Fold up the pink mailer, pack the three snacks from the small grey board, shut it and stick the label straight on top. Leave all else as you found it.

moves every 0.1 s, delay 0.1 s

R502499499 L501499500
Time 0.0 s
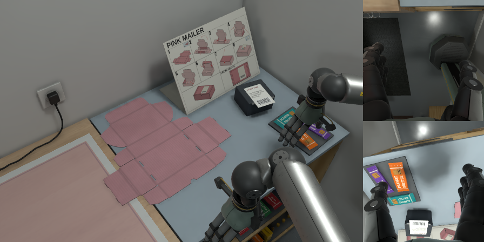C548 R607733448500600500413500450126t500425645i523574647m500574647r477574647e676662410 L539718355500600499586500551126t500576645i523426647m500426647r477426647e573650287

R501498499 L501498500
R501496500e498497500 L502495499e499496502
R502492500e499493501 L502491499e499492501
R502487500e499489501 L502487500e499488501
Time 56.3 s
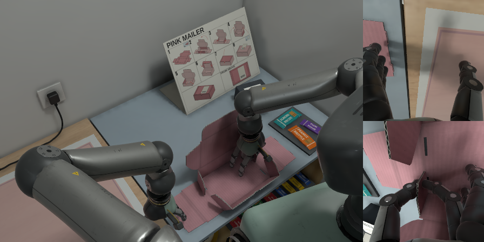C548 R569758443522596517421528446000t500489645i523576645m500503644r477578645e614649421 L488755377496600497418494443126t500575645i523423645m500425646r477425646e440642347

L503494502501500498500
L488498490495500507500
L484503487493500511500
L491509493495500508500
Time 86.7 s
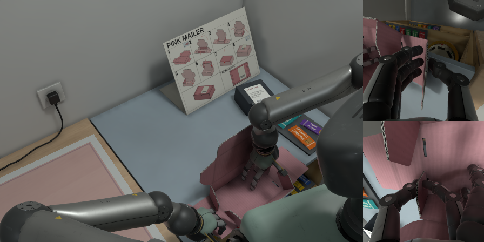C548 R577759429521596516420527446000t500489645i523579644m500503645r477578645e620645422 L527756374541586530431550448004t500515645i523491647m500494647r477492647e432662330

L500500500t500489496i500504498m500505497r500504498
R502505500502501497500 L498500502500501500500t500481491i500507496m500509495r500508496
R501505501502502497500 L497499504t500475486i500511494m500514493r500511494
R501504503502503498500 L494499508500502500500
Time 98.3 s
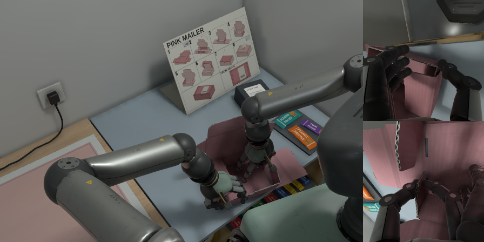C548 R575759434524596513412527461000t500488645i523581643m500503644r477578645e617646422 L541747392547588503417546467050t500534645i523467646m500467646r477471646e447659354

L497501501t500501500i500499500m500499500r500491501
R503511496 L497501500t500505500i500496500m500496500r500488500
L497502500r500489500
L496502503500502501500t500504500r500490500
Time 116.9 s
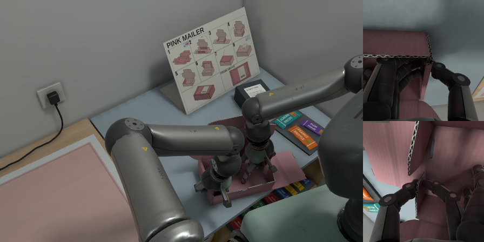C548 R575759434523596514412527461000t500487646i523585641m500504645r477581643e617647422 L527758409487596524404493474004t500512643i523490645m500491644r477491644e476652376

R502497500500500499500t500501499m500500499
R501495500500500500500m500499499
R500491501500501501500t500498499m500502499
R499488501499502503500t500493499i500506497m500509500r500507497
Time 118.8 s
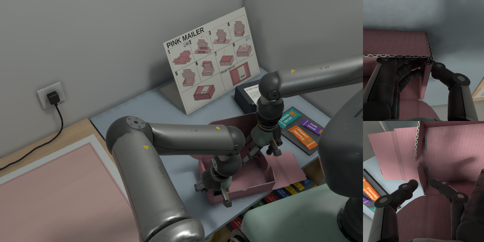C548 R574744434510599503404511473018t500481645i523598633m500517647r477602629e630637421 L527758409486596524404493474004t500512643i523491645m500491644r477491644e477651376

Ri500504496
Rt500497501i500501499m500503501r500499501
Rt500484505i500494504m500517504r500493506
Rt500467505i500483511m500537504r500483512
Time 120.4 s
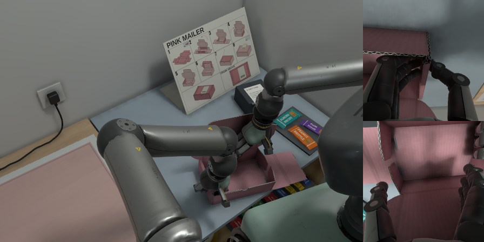C548 R560742432487599496404486474126t500425645i523575646m500574647r477574647e635640421 L527757409492597525403499474005t500512643i523490645m500490645r477489645e472651374

R466511491498500507500e483512502 Lt500493498i500503499
R466512492498500506500e479511502 Lt500494498
R474509493499500505500 L500502499i500502499
R488503496
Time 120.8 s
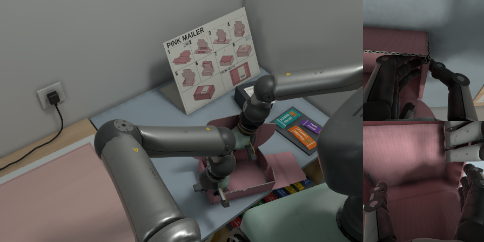C548 R545746429477597493406476474126t500424645i523575646m500574647r477574647e629645422 L527757409493597525403500474005t500512643i523489645m500489645r477489645e471651373

Lt500495498
R501499499
hold
hold
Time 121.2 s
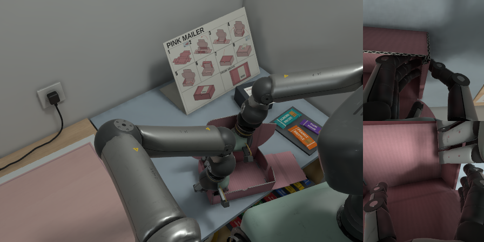C548 R543747428475597493407474474126t500424645i523575646m500574647r477574647e628646422 L527757409493597525403500474005t500512643i523489645m500489645r477489645e471651373

hold
R500499498
hold
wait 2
R497505500
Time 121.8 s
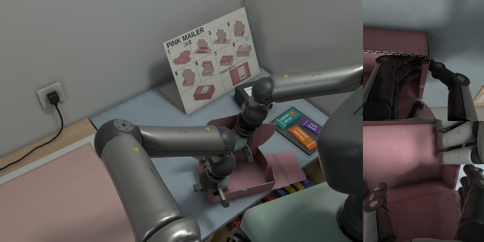C548 R543746428475597493407474474126t500424645i523575646m500574647r477574647e628646422 L527757409493597525403500474005t500512643i523489645m500489645r477489645e471651373

R495510500500499500500
R497511500
R500509500
R502508500
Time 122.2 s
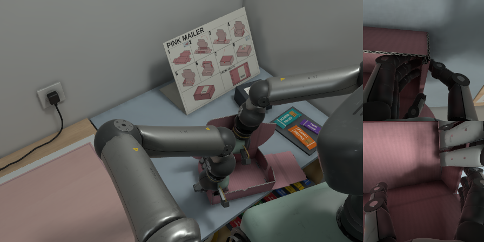C548 R542750428475597493407474473126t500424645i523575646m500574647r477574647e626648422 L527757409493597525403500474005t500512643i523489645m500489645r477489645e471651373

R503507500
R504508500
R505509500i500498501
R505510500m500497501
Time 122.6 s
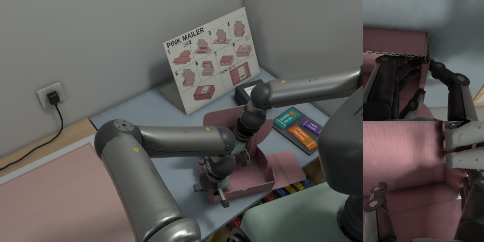C548 R543753429474596493408473473126t500424645i523577645m500577645r477577646e627650421 L527757409493597525403500474006t500512643i523489645m500489646r477488645e471651373

R504512500i500495502r500496501
R504511499i500493503m500494503r500494502
Ri500491504m500492504r500492503
Ri500489505m500490505r500490504
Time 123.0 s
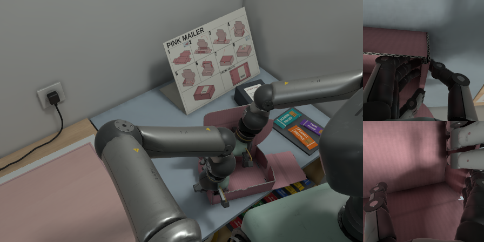C548 R543754429471596492408470473126t500424645i523580644m500580644r477580644e629651421 L527758409493597525403500474006t500512643i523489645m500489646r477488645e471651373

Ri500488505m500489504r500489504 Lt500496499i500503500m500505498r500504499
Ri500487506m500488505r500489505
R503508499i500486505m500487505r500489505
Ri500486505r500489505
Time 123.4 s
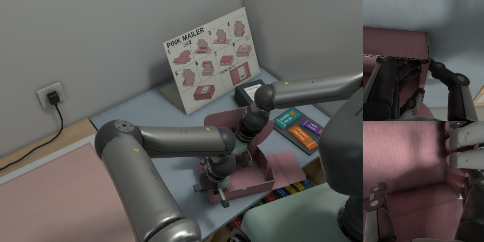C548 R543754429471595492409470473126t500424645i523578645m500578645r477577645e630651421 L527758409493597525403500474006t500512643i523489646m500489646r477488646e471651373

Ri500486505m500487504r500488504
Ri500486505m500487504r500488504
Ri500486505
Ri500486505m500488505r500489504
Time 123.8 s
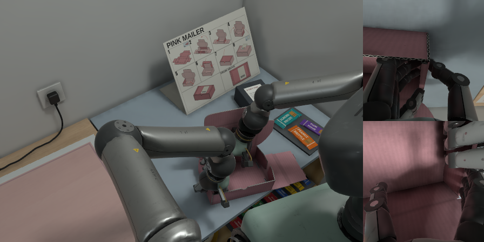C548 R543754429470595492409469473126t500424645i523576646m500575646r477575646e630651421 L527758409493597525403500474006t500512643i523489646m500489646r477488646e471652373

Lt500492497i500506497m500507497r500506497
Ri500486505r500489504 Lt500486494i500509496m500511495r500510496
Ri500486505m500488504 L500500499t500488496i500508497m500509496r500508497
Ri500485505m500487504r500489504 L500499499500500499500t500492497i500505498m500506497r500505498
Lt500496499i500503499m500504499r500503499
Rr500489504 L500499499t500499500i500501500m500501500r500501500
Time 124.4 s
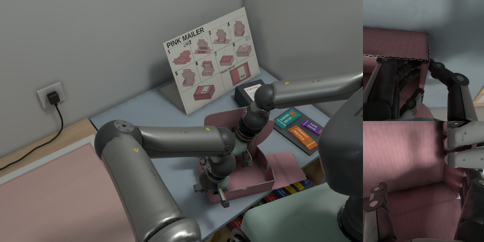C548 R542753429470595492409469473126t500424645i523575646m500575647r477574646e630651421 L527758409494597525403500474005t500511643i523489646m500489645r477489646e471652373

L500498500t500500499i500501500m500501500r500501500
L501498500500500499500t500500499i500500499m500500499r500500499
R505507499t500502500i500491501m500493501r500493501 Lt500499499i500501499m500501499r500501499
R502498498t500504501i500496501m500497501r500497501
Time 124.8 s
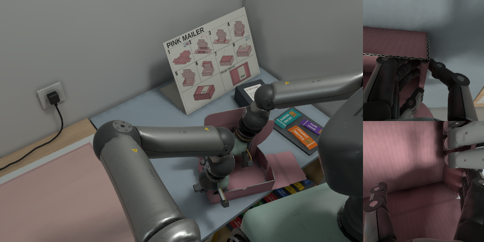C548 R542753429470595492409469473126t500424645i523575647m500574647r477574647e630651421 L527757409494597525403501474008t500513644i523488646m500488646r477488646e470651373

R501489498t500510504i500494502m500494502r500494502 Lt500501500i500498500m500498500r500498500
R500481498t500520505i500489503m500489503r500489503 Lt500506500i500492500m500493500r500493500
R505476498502500495500t500519505i500491503m500490503 L500498499501500500500t500513500i500488500m500488500r500488500
R523476500502500492500t500524503i500489503m500489503r500489503e504477500 Lt500515501i500487501m500487501r500487501e499499500
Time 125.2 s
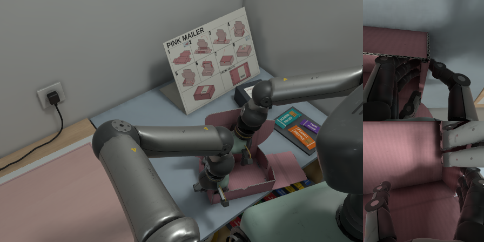C548 R543749429474596492407473474117t500433648i523568648m500568648r477568648e628648421 L527757410495597525403502474011t500515644i523486646m500486646r477486646e470651373

R539478502503500490500t500488496i500505498m500505498r500505498e515476500 L500499499498500500500t500515501i500487501m500487501r500488501
R546479504503500490500t500486495i500504497m500505497r500504497e521479498 L500498500491500499500t500513501i500488501m500488501r500488501
R548482505502500493500t500488495m500503497e525484495 L500497503486500497500t500513501i500488500m500488500r500488500
R548490503500500498500t500498496i500500498m500500498r500500498e539493492 L501497503483500496500
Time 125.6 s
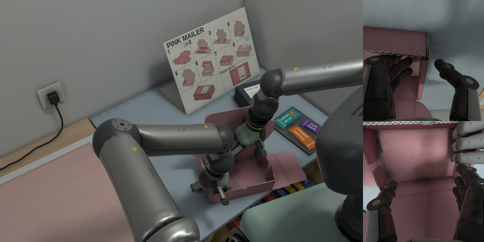C548 R557739430486599496405486473109t500438649i523565648m500565648r477565648e635639421 L527757410495598520403501474042t500531644i523471647m500471647r477471647e471650373

R548497500498500504500t500503498i500498499m500498499r500497499e553500486 L500497502485500497500
R549501499497500509500t500504499i500496500m500497500r500496500 L501497501492500498500
R550505497496500512500i500495500m500496500r500495500
R548506497496500513500i500495500m500496500r500495500
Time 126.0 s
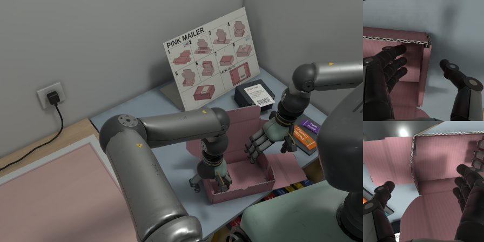C548 R578737431482598495406481473107t500438645i523563647m500563647r477563647e657638414 L528756411500600500403500474059t500539645i523463647m500463646r477462646e474650375

R544508496496500514500t500501500i500496500m500496500r500495500
R539514494495500516500t500502500i500495500m500496500r500495500
R534520492494500519500m500496500r500497500 L498500499
R529526489494500521500t500503500
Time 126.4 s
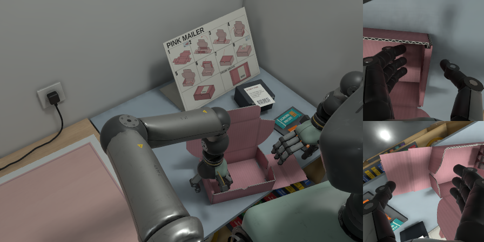C548 R598741429461591489412459475101t500440645i523558647m500558647r477557647e682644397 L528756410500600500403500474060t500539645i523462647m500462646r477462646e473649375

R524526489494500520500t500499500i500499500m500499500r500499500
R514516493497500512500t500506500i500496500m500497500r500495500
Rt500501500i500499500m500499500r500499500
Rt500503500i500499500m500499500r500499500
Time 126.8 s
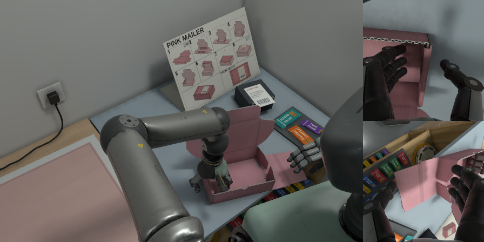C548 R608751425438577482426436479096t500442645i523555647m500556647r477554647e690649387 L528756411500600500403500474060t500539645i523462647m500462646r477462646e473650374

Rt500500499i500502500r500502500
hold
Ri500501500
L500499498
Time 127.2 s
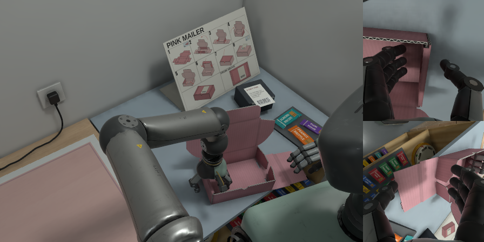C548 R607751425438577483426436479093t500444645i523555647m500555647r477554647e690649387 L527756411500600500403500474060t500539645i523462647m500462646r477462646e473650374

L499499498
hold
hold
hold
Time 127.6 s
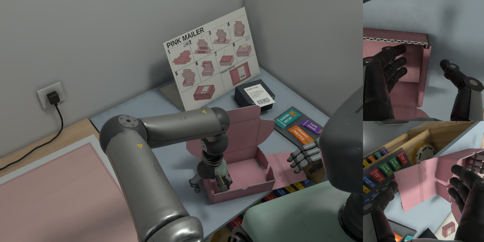C548 R608751425438577483426436479093t500444644i523555647m500555647r477554647e690649387 L527756410500600500403500474060t500539645i523462647m500462646r477462646e473650374

Lt500503500i500497500m500497500r500497500
Lt500506500i500494500m500494500r500494500
Lt500509500i500491500m500491500r500491500
Lt500511500i500489500m500489500r500489500
Lt500512500i500488500m500488500r500488500
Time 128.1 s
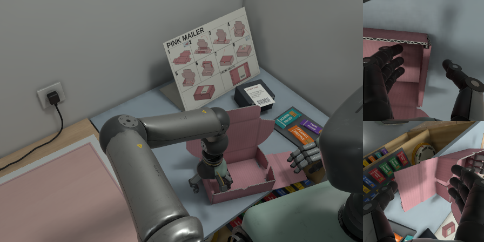C548 R608751425438577483426436479093t500444644i523555647m500555647r477554647e690649387 L527756410500600500403500474072t500545645i523456647m500456647r477455647e473649374

Lt500513500i500488500m500488500r500488500
Lt500514500i500488500m500489500r500489500
Lt500512500i500489500m500489500r500489500
Lt500513500i500489500m500489500r500489500
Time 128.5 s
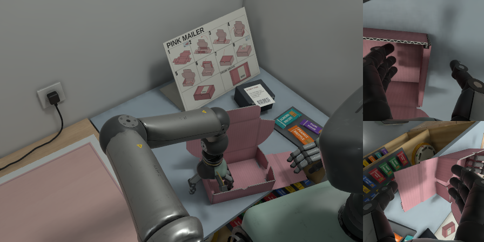C548 R608751425438577483426436479093t500444644i523555647m500555647r477554647e690649387 L527756410500600500403500474101t500560646i523441647m500441647r477441647e473649374

Lt500511500i500489500m500489500r500491500
Lt500508500i500491499m500490499r500493500
Lm500494500r500494500
Lt500504499
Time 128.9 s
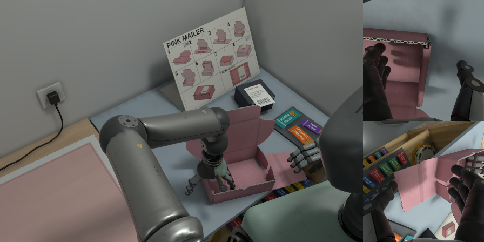C548 R608751425438577483426436479093t500444644i523555647m500555647r477554647e690649387 L527756410500600500403500474126t500572646i523428647m500427646r477429647e473650374

Li500499500
R500501498 L500501499499500502500t500497499i500503500m500504500r500503500
R500507497500501500500 L503506502497501509500t500493500i500507500m500507500r500507500
R501512497500502500500 L506510504497502513500t500490500i500510500m500509500r500510500
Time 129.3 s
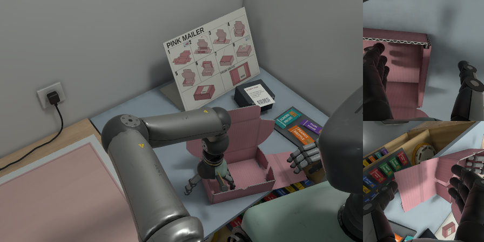C548 R608752425438577483426436479093t500444644i523555647m500555647r477555647e690649387 L527756411497600499403496474126t500572645i523429646m500428647r477429647e474650375

R502514497500502501500 L506511503498501508500t500489500i500510500m500510500r500510500
R500512496 L501510500t500491500i500510500m500510500r500510500
R495506496500501500500 L498510498t500493500i500505500m500504500r500504500
R492501497 L496510498i500504500m500505500r500504500
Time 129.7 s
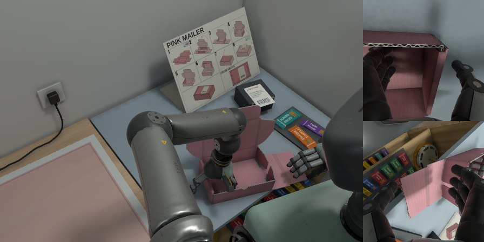C548 R608757424437576484426435481093t500444644i523555647m500555647r477555647e690651388 L530760412487599496404487476104t500560645i523441646m500439646r477440647e486652379

R493499497 L496510498t500502500i500502500m500502500r500502500
R495498499t500500501 L497509498499500503500t500497501i500508501m500508501r500507501
R496494499t500501501 Lt500484502i500514502m500514502r500514502
R496490499 Lt500474500i500517501m500519501r500518501
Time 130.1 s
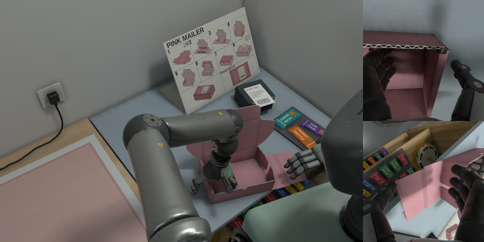C548 R606757423438577484426436481096t500441644i523555647m500555647r477555647e689652389 L530761412490599498403490476100t500558646i523443646m500441646r477441646e485653378

R496488498t500504501 Lt500479499i500514501m500516501
R496487498 Lt500512498i500497500m500499500r500498500
R495487498t500501500 Lt500517498i500492500m500494500r500493500
R494487498 Li500491500m500493500r500491500
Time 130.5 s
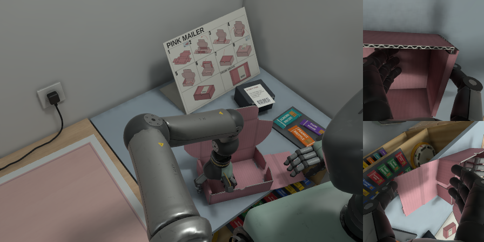C548 R605752422437576484426435481093t500444645i523555647m500555647r477555647e690650387 L530761412490599497403490476080t500546647i523449646m500448646r477450646e485653378

R492487498 Li500493500m500495500r500493500
R490487497 Li500494501
R486489496 Lm500497501r500495500
R481491495e495497507 Lr500495500
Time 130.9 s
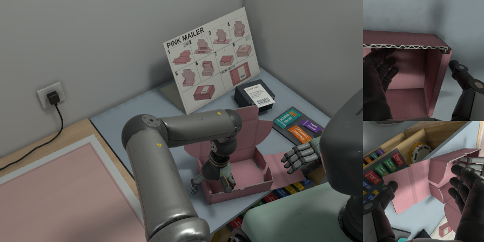C548 R600747421437576484426436481093t500444645i523555647m500555647r477555647e691649387 L529761412490599497404489476094t500556645i523445646m500444646r477445646e484653378

R478493494e493497509 Lr500495500
R476494494 Li500494500
R476497493 Lr500496500
R476499494
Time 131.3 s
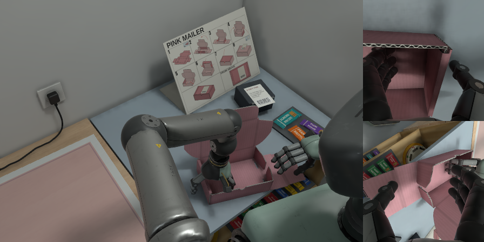C548 R591744419437576484426436481093t500444645i523555647m500555647r477555647e688649390 L529761412490599497403490476095t500556645i523445647m500444647r477444647e484653378

R476502498
R480504501 Li500493500m500498500
R489502501
R500499501501500499500
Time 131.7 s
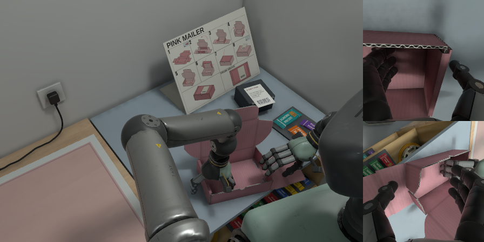C548 R582746419438576484426435481093t500444645i523555647m500555647r477555647e683650396 L529761412490599497403490476095t500556645i523445647m500444647r477444647e484653378

R515497504501500497500 Lr500497500
R525498508501500495500
R528503511502500493500
R528507513502500491500 Li500492500
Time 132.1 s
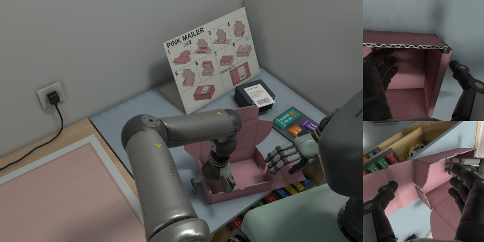C548 R589745421442580485423440480093t500444645i523555647m500555647r477555647e685649394 L529761412490599497403490476095t500556645i523445647m500444647r477444647e484653378

R527506514503500489500e498492503
R522503513503500489500
R511500508
R503500502 Lr500498500
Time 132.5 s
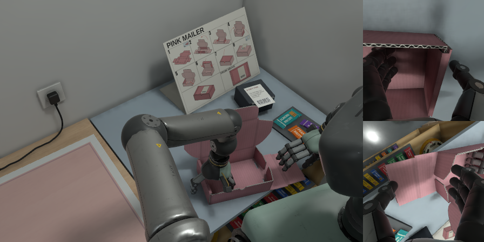C548 R600748427454588489415452478093t500444645i523555647m500555647r477555647e685646394 L529761412490599497403490476095t500556645i523445647m500444647r477444647e484653378

Lm500499500
Li500491499
R501501497499500501500
R508507493498500507500 L501509498
R514512490497500512500 L502510498
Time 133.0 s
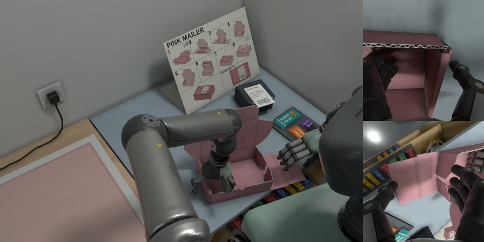C548 R601748427454588488415452479093t500444645i523555647m500555647r477555647e685646394 L529761412490599497403490476095t500556645i523445647m500444647r477444647e484653378

R514515492497500512500 L503510498
R509516495498499509500 Li500490499r500498500
R503517498499500506500 L502511498m500498501
R498514499499500503500 Li500488499
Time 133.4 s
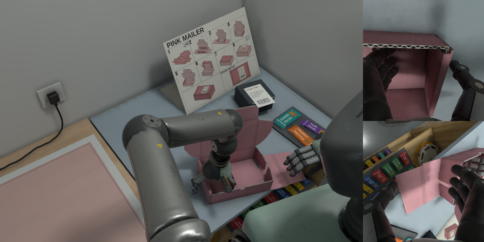C548 R606754423440579485424439480093t500444645i523555647m500555647r477555647e689650389 L529761412490599497404489476094t500556645i523447647m500445646r477445647e484653378

R494508498
R492501498 Li500488499r500496500
R494494498 Li500488499m500496500
R496490499 Li500487499
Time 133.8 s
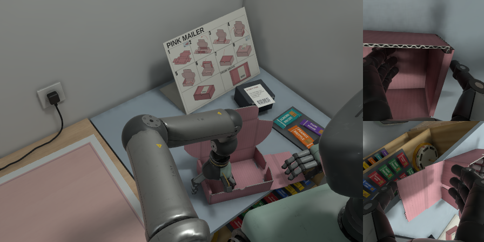C548 R604758423439577484425436481095t500442645i523555647m500555647r477555647e688652390 L529761412490599497403490476093t500557645i523446647m500446647r477446647e484653378

R496488499 Lm500495500r500496500
R495488498t500504501 Lr500495500
R494487498 Lm500494500
R494487498t500505501
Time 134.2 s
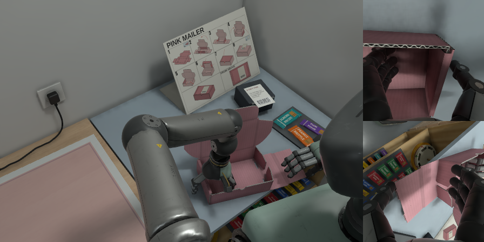C548 R603753422439577484425437481096t500441645i523555647m500555647r477555647e689650389 L529761412490599497403490476093t500557645i523445647m500446647r477445647e484653378

R492486498500500501500 Li500487498
R489487497 Lm500494500
R485489496
R481491495t500503500
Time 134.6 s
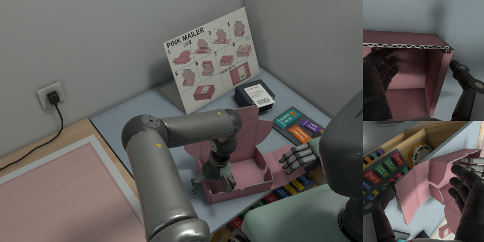C548 R599748421438577484426436481094t500443645i523555647m500555647r477555647e690649388 L529761412490600497403490476093t500557645i523442646m500446647r477445647e484653378

R477493494 Li500503501
R475495493e490497512 L500510498i500510502m500492500r500494500
R475497493e489500513 Lm500491500
R475499495e488503513 Li500509501r500493500
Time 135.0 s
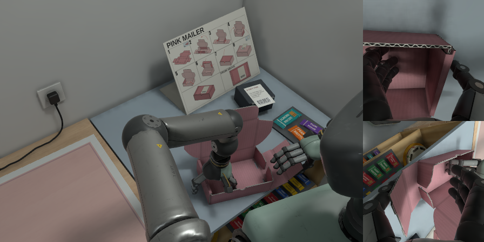C548 R590745419438577484425436481093t500444645i523555647m500555647r477555647e687649391 L530761412490599498403490476092t500556645i523436646m500447647r477446647e484653378

R476502498e486504514 Li500509501m500490500
R479503501 Li500509500m500489499r500492499
R488503501 Li500508500
R499501502501500500500 Li500506501m500489499r500492499
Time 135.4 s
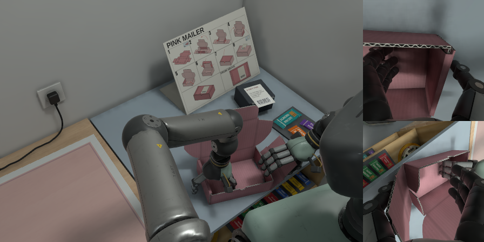C548 R581745418438577484425436481093t500444645i523555647m500555647r477555647e682650397 L529761412490599498403490476092t500557645i523443646m500447647r477446647e484653378

R514498505501500498500t500502500 Lm500489499
R525498508501500495500
R529502510502500493500 Li500501501m500488499
R528506513502500491500t500500501 Lr500492499
